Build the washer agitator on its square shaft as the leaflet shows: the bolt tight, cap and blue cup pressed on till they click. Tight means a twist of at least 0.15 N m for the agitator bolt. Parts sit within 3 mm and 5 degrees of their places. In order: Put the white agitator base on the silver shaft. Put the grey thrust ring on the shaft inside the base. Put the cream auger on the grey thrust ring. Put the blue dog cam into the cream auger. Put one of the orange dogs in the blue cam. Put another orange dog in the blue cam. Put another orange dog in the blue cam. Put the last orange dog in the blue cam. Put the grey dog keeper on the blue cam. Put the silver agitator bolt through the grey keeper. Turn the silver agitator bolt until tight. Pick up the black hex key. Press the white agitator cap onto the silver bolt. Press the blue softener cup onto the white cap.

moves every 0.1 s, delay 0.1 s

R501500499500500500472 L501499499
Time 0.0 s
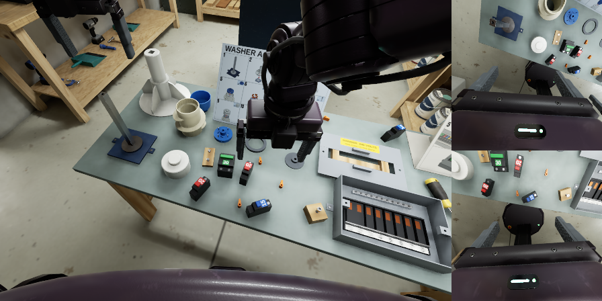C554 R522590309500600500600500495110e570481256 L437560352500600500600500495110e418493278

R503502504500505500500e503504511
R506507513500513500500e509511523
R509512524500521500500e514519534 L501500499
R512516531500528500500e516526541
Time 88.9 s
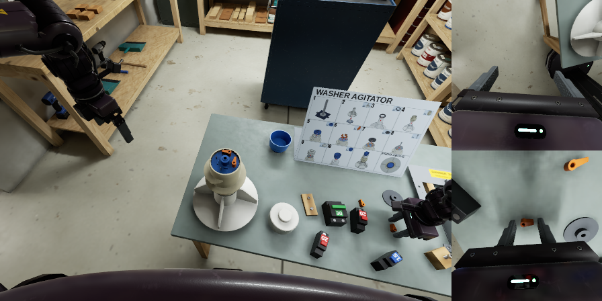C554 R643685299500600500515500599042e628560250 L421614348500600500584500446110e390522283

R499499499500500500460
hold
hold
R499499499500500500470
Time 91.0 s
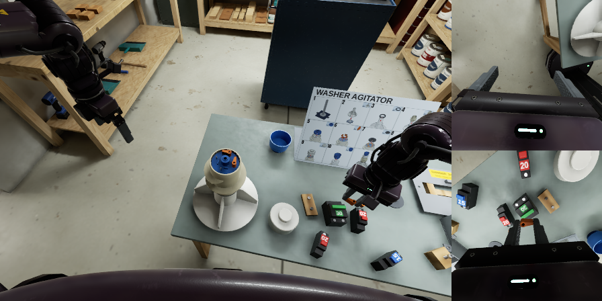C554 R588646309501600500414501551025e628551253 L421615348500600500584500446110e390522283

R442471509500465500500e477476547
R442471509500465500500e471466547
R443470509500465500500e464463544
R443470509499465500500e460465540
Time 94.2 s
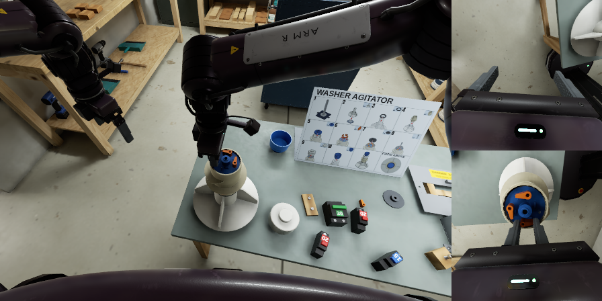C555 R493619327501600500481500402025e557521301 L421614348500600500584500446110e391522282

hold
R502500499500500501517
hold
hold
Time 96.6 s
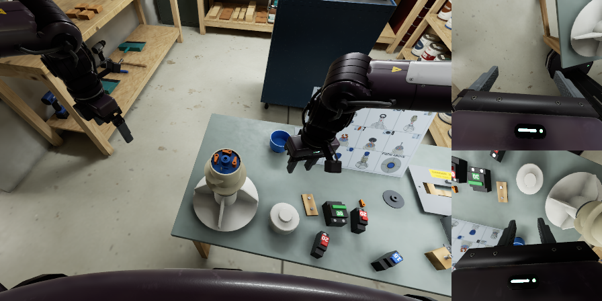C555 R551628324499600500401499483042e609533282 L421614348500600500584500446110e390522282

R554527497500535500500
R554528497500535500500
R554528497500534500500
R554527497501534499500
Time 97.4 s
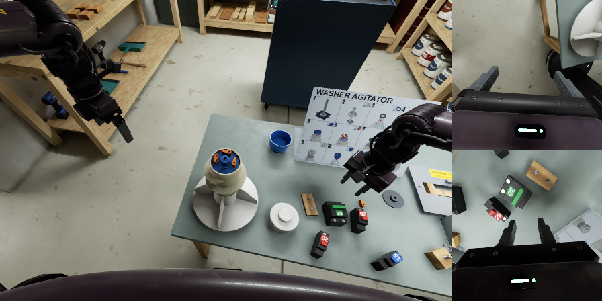C554 R602655322500600500445500584042e625548262 L421614348500600500584500446110e390522283

R544524497501529500500
R535522498501524500500
R523522498500515499500
R512524499500506499500
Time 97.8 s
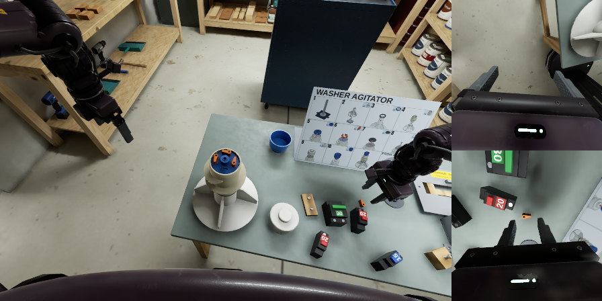C554 R622667321499600500488500599042e625554260 L421614348500600500584500446110e390522283

R504522499501502500500
R501518499
R500509499
hold
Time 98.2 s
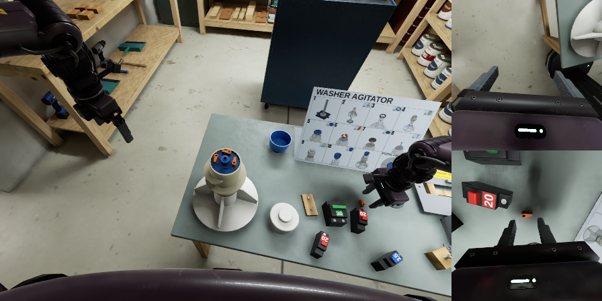C555 R626677321500600500494500600042e624558264 L421614348500600500584500446110e390522282

hold
R498508500500499499500
R497516500
R497516500500499500500
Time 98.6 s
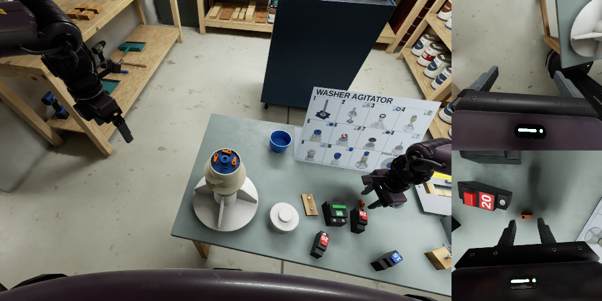C554 R625679321500600500493500600042e623559265 L421614348500600500584500446110e390522283

R499512499
R500506499
hold
hold
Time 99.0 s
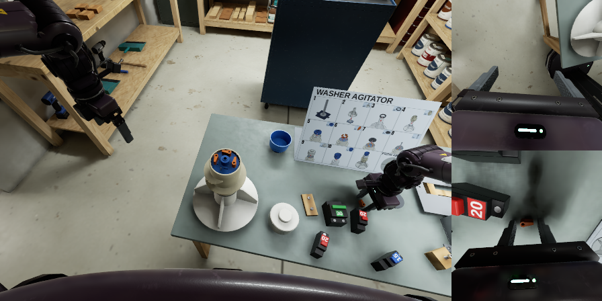C555 R625685321500600500492500600042e621562267 L421614348500600500584500446110e390522282

hold
R499499499500500500460
R499499499500500500460
R499499499500500500460
R500499499500500500461
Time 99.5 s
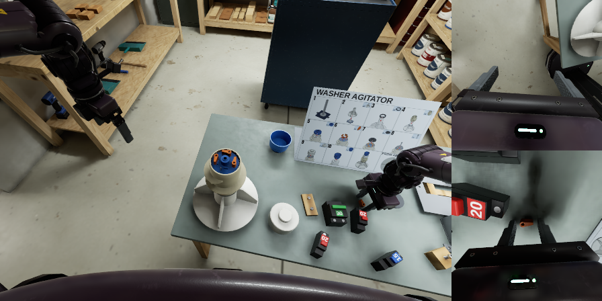C555 R625685321500600500492500600039e621562267 L421614348500600500584500446110e390522282

hold
hold
R499496499
R498482500
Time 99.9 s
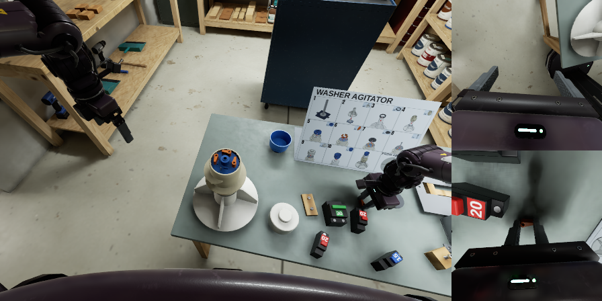C555 R625685321500600500492500600025e621562268 L421614348500600500584500446110e390522283

R497467501500499500500
R492468502500493500500
R486476505500486500500
R478481510499478500500
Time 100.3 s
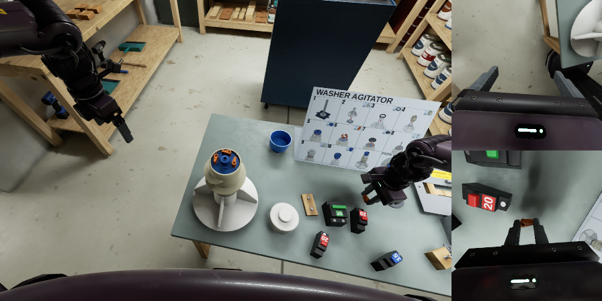C555 R624676322500600500490500600025e624557263 L421614348500600500584500446110e390522282

R472482514499471500500
R467481516500466500500
R466480516500464500500
R465480516500463500500 L499499498
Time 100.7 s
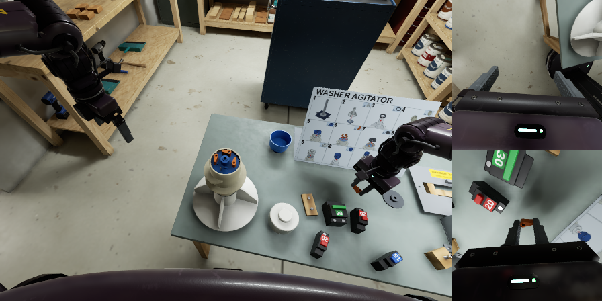C555 R612666328500600500448500585025e622553267 L421614348500600500584500446110e390522282

R465480516500463500500
R466480516500464500500
R466480516500464500500
R465480514500464500500
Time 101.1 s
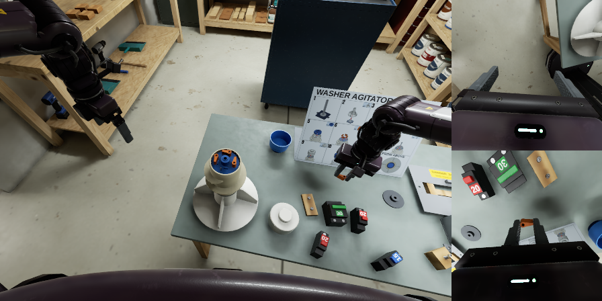C555 R597658336500600500410500544025e617549275 L421614348500600500584500446110e390522282

R464480512500464501500e481485521
R464479510500464501500
R464478509500464500500
R464478506500464500500
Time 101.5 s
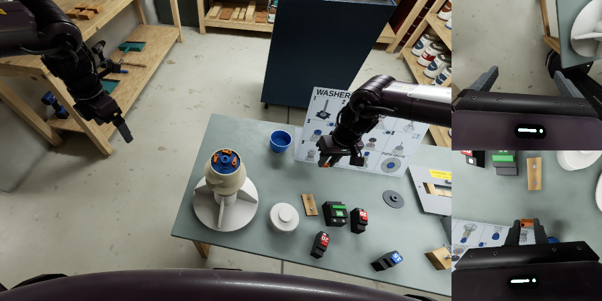C555 R581649342500600500401500489025e610543283 L421614347500600500584500446110e390522282

R464478504500464500500
R464478501500463500500e483493513
R464478499500463500500
R464478497500464501500
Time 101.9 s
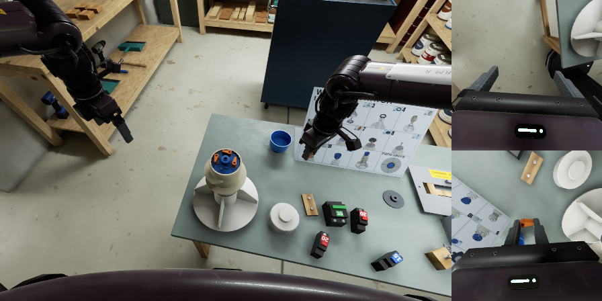C555 R565639344501600500423500437025e603537289 L421614347500600500584500446110e390522282

R464477496500464501500
R464477493500464500500
R465477491500464500500
R466478489499463500500
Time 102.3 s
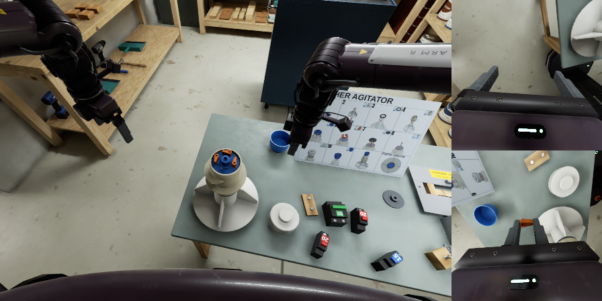C555 R551630343500600500462500408025e596530292 L421614347500600500584500446110e390522282

R466478487499463500500
R466478486500464500500e477480503
R467478485500464500500
R467478484500464500500
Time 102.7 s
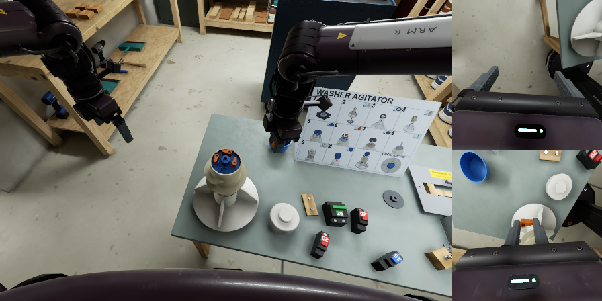C555 R533619338500600500525500403025e587522294 L421614347500600500584500446110e390522282

R467478485500464501500
R467478485499464501500e474480499
R467481485499464500500e470479497
R468489485500466500500
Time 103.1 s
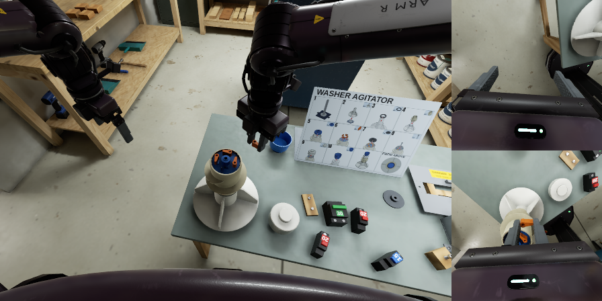C555 R520611332500600500568500427025e577513294 L421614347500600500584500446110e391522282

R471499486500469500500
R481508491500475501500
R493513496500482501500
R499510498500491501500
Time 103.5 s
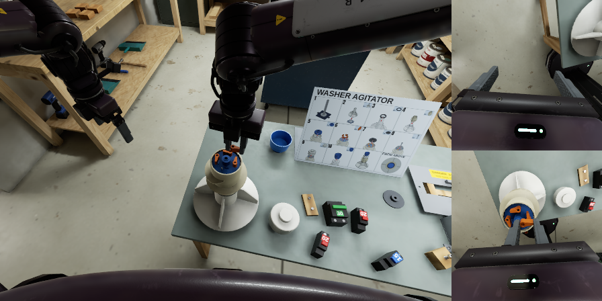C554 R506609327501600500596499472025e567509294 L421614348500600500584500446110e391522283

hold
R501499499500500500500
hold
hold
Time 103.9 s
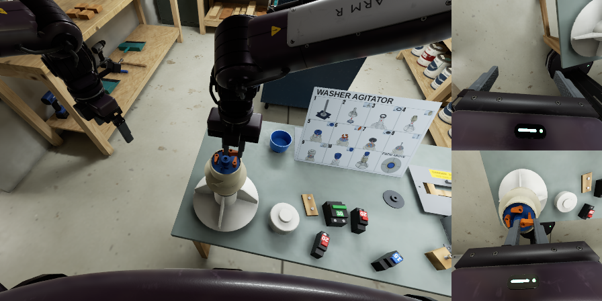C555 R505611326500600499598500480025e566510294 L421614347500600500584500446110e391522282

hold
hold
hold
R502500498
R503500498
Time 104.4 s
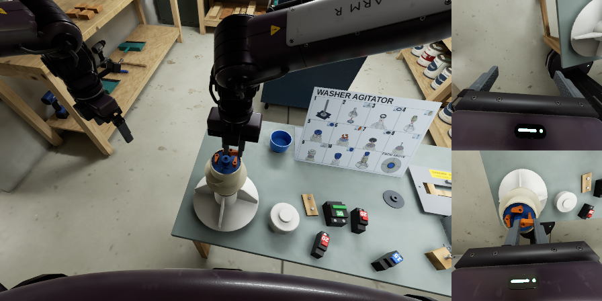C555 R505611326500600499598500480025e566510294 L421614348500600500584500446110e391522282

hold
hold
hold
R492502488
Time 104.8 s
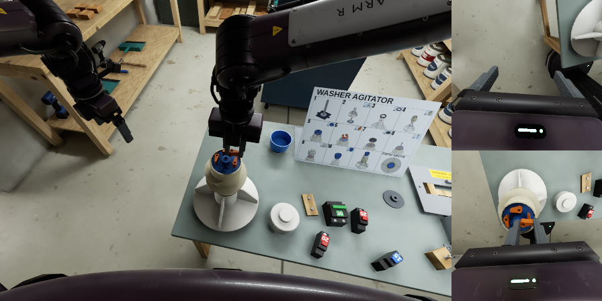C555 R505611326500600499598500480025e567510294 L421614348500600500584500446110e391522282

R484504479500501500500
R486507481
R491509487500501500500
R496510493
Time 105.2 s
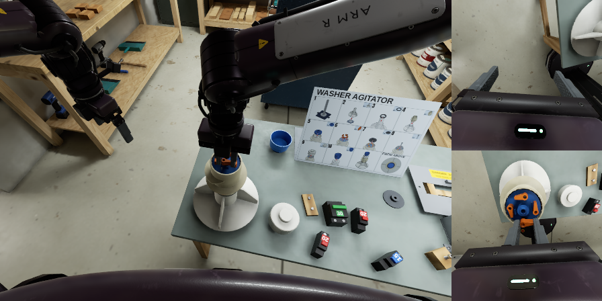C554 R500614320501600500598499479025e564511295 L421614348500600500584500446110e391522282

R500510498
R502510499
R501508499
R501504499
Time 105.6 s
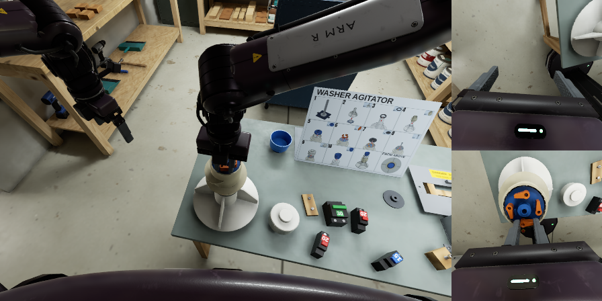C555 R499619319500600499598499479025e562513297 L421614348500600500584500446110e391522282

R501501499501500500500
hold
hold
R501500499500500500521
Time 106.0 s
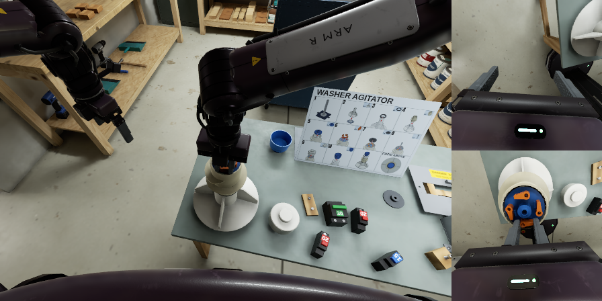C555 R499619319501600500598499479025e562514297 L421614348500600500584500446110e391522282

hold
hold
hold
hold
hold
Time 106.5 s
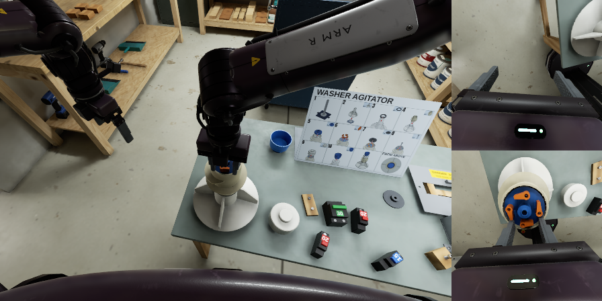C555 R499620319501600500598499479046e562514297 L421614348500600500584500446110e391522282

R501496498
R501482498
R504467499
R515462499500502500500
R527466499500506500500
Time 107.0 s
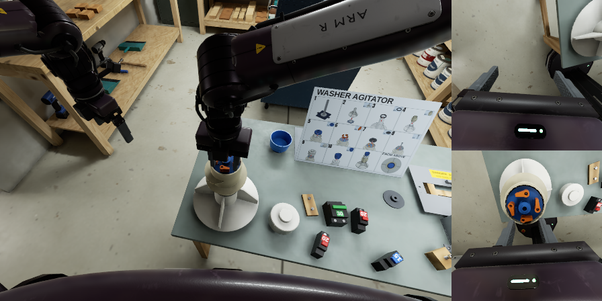C555 R500612319501600500598499479046e564510295 L421614347500600500584500446110e391522282

R542486501500512500500
R553507502500518500500
R557520502499521500500
R557524502500522500500e540514491
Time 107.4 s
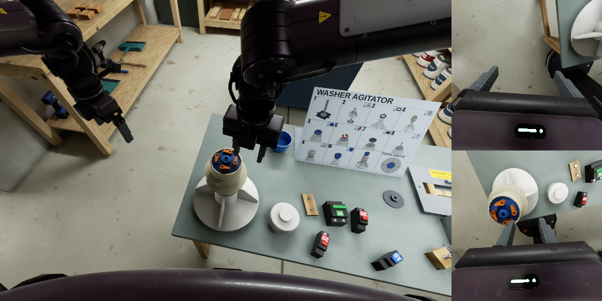C554 R516605320500600500592500462046e580508289 L421614348500600500584500446110e391522283

R556525501500522500500e538515488
R556524500500522500500e537517486
R556524500500522500500e538523485
R557524501501522500500e537529484
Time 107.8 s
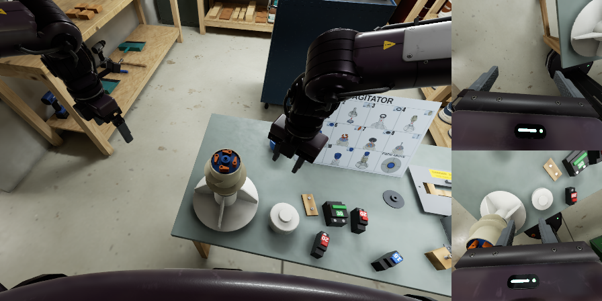C555 R541617321500600500574500433046e598515283 L421614347500600500584500446110e390522282

R557524502500522499500e536532482
R557524502500522499500e533533479
R557524501500522500500e527527477
R556524501500522500500e522525478
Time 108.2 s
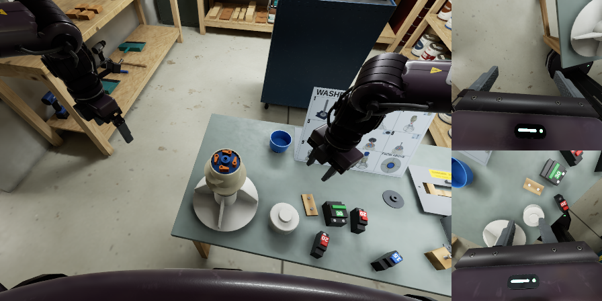C555 R566628322500600500547500412046e614529274 L421614348500600500584500446110e390522282

R555524502501521499500e518526480
R556524502501521499500e514525482
R556523502500522499500e511521484
R556524501500522500500
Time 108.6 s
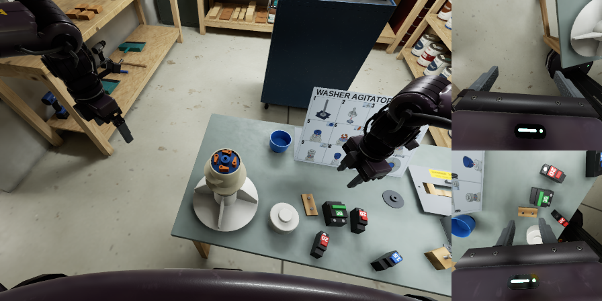C554 R591639323500600500515500401046e623540263 L421614348500600500584500446110e390522283

R556524501501522500500e506517490
R556523502501522499500
R555524501500522499500
R554524502500522500500
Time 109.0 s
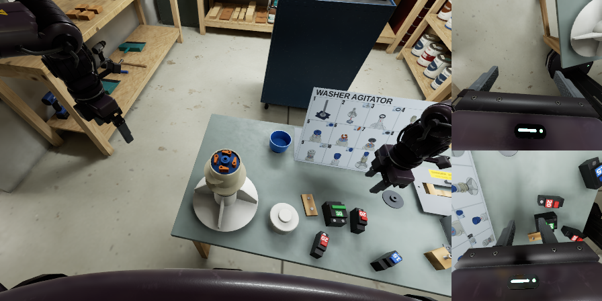C554 R616651324500600500481500402046e626548258 L421615348500600500584500446110e390522283

R555523502501522500500
R554523502501521499500
R551522502501520499500
R546522502501518499500
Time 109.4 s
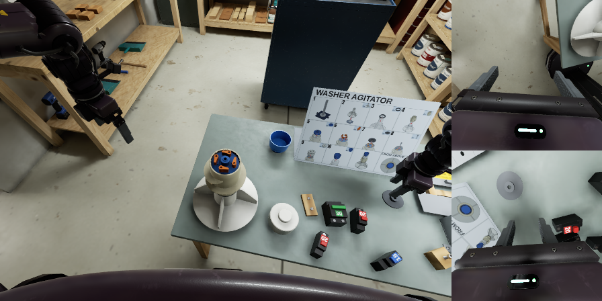C555 R641662325500600499449499414046e624553263 L421615348500600500584500446110e390522283

R532525501500512499500
R517527501500506500500
R506523501501503500500
R500518500
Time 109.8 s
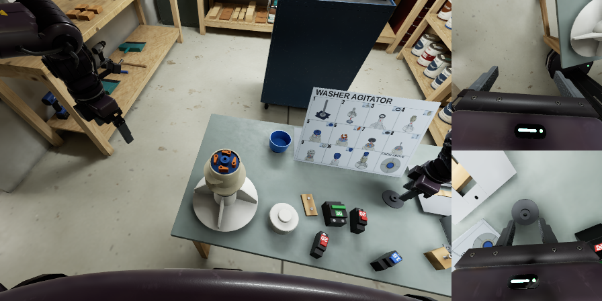C555 R657673325499600499433499425046e617564273 L421615348500600500584500446110e390522283

R498509499
hold
hold
hold
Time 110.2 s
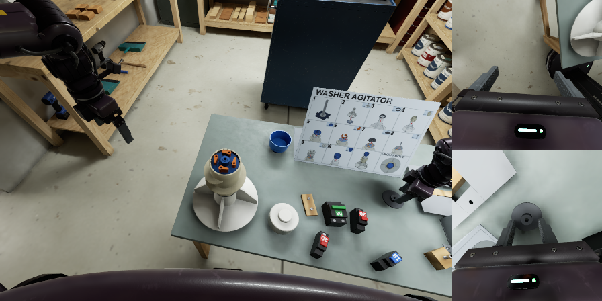C555 R657679325500600500433500426046e615568275 L421615347500600500584500446110e390522282

hold
R498498499
R496498499
hold
hold
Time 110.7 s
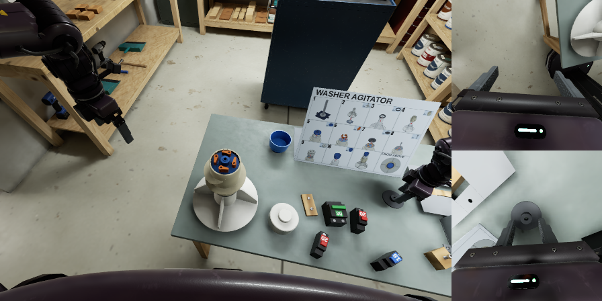C555 R656678326500600500433500426046e616568274 L421615348500600500584500446110e390522283

R499500498
R499508498
R499515499
R499516499
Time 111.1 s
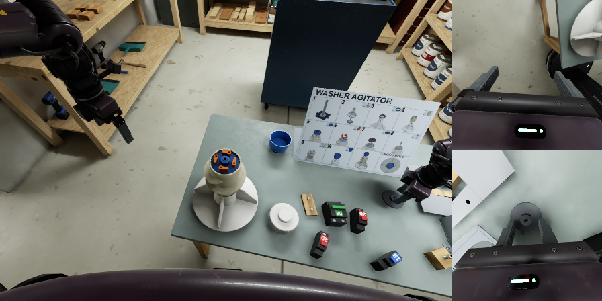C554 R656681325500600500433500426046e615569275 L421615348500600500584500446110e390522283

R499512499
R499506499
hold
hold
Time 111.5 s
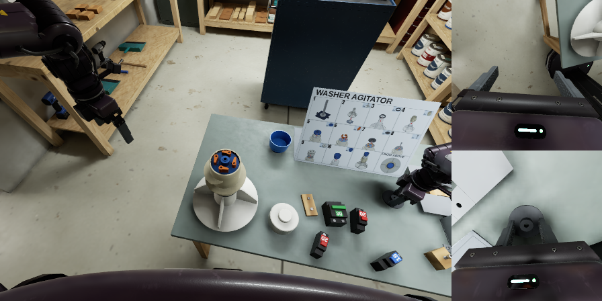C555 R656686326500600500433500426046e611575277 L421615348500600500584500446110e390522282

hold
R499498499500500500460
R499498499500500500460
R498499498500500499460
hold
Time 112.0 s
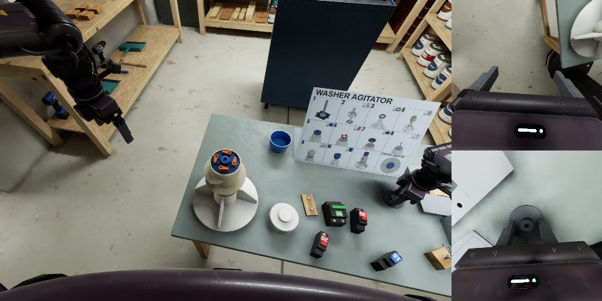C555 R657686326500600500433500426046e610575278 L421615348500600500584500446110e390522282

R499498498500500500500
R499498498500500500463
hold
hold
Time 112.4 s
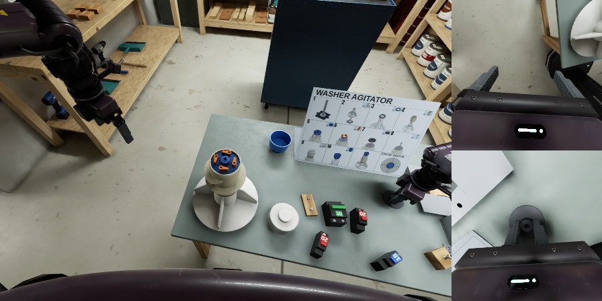C555 R657686326500600500433500426024e611575277 L421615348500600500584500446110e390522283

R499495499
R499480499
R497463498
R491448498
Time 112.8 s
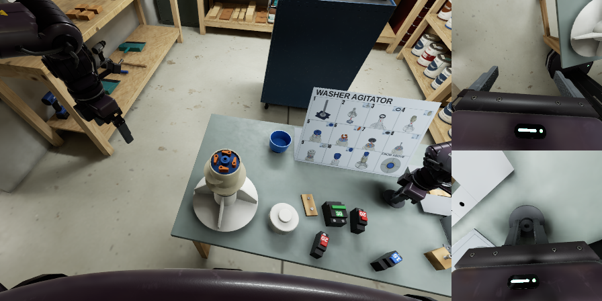C555 R657683326501600500433500426024e613571276 L421615347500600500584500446110e390522282

R484441497
R472442497
R461448498
R452458499
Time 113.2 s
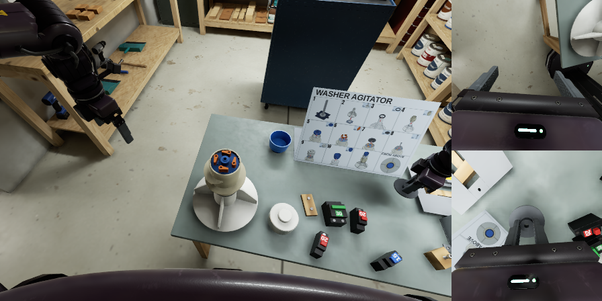C554 R649659326501600501433501426024e624554264 L421615348500600500584500446110e390522283

R445467498e504487488
R440475498
R437480498
R436482498
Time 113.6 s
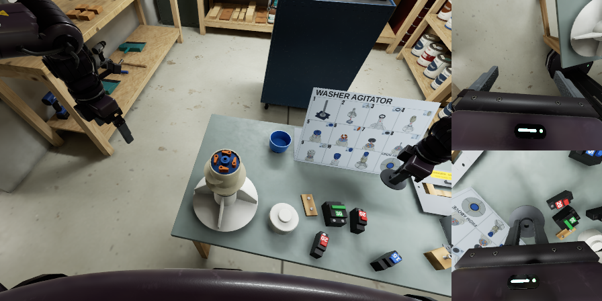C554 R626644325501600500433501426024e627548256 L421615348500600500584500446110e390522283

R437482498
R437482497e493491517
R437482498e489489524
R437482498e486486528
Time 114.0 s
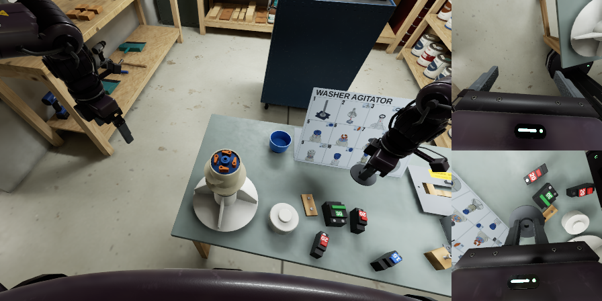C554 R599636325501600500433501426024e625545260 L421615348500600500584500446110e390522283

R437483498e481482532
R438483498500500501500e476476533
R438482498e473477533
R438481498e467475533
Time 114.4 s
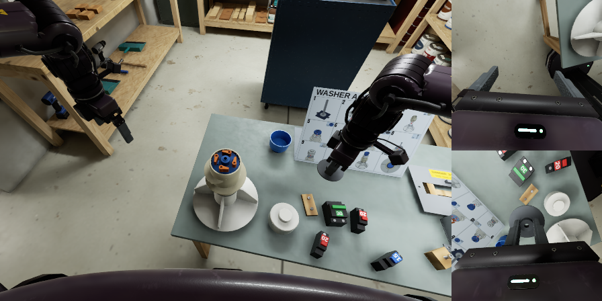C555 R574629325501600500433501426024e618537272 L421614348500600500584500446110e390522283

R438482497e463478533
R438482497e460481531
R439483498e455479528
R442483498e455482524
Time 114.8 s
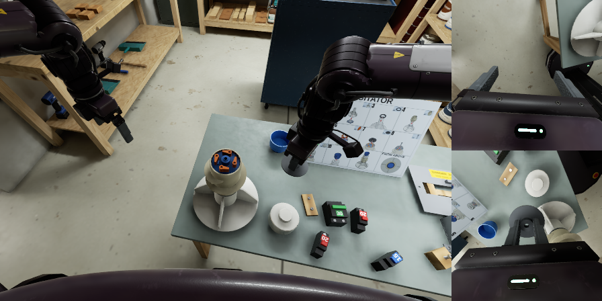C555 R543620324501600500433500426024e602527286 L421614348500600500584500446110e390522282

R445483498e457489520
R453486498e461491515
R461489498e463487509
R471491498e472489505
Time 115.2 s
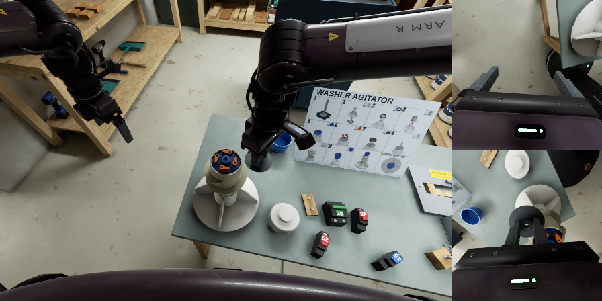C555 R521614323501600500433500426024e583520295 L421614347500600500584500446110e391522282

R481493499e482495503
R491496499
hold
hold
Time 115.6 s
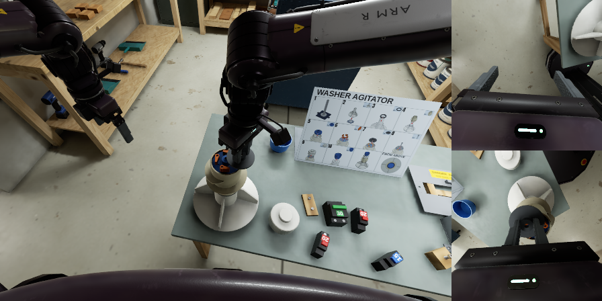C555 R510610323500600500433500426024e575516296 L421614348500600500584500446110e391522282

hold
hold
hold
hold
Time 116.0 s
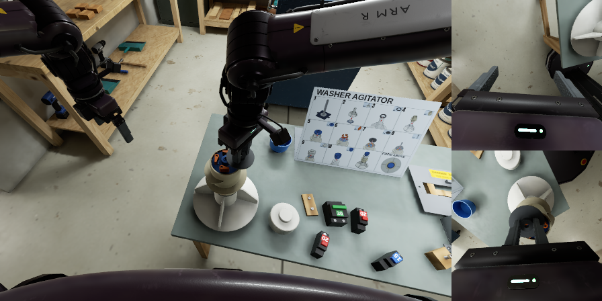C555 R509610323500600500433500426024e575516296 L421614348500600500584500446110e391522282

R502500499
R503501499
hold
hold
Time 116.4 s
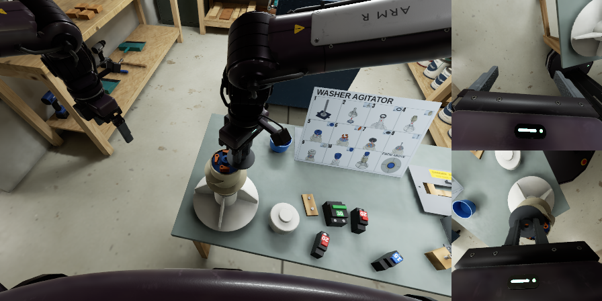C555 R510611323500600500433500426024e575517296 L421614348500600500584500446110e391522282

hold
R490502501
R480506503
R479507503
R484507503500500500500
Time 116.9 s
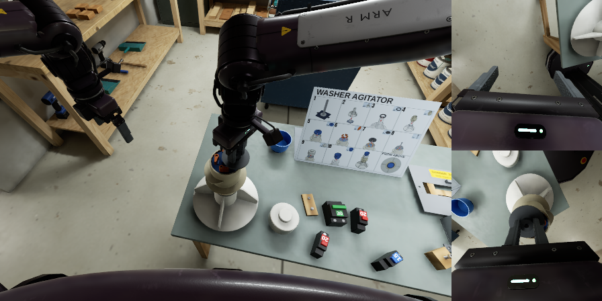C555 R506612324500600500433500426024e570518298 L421614348500600500584500446110e390522282

R492507501
R498506499
R500503499
hold
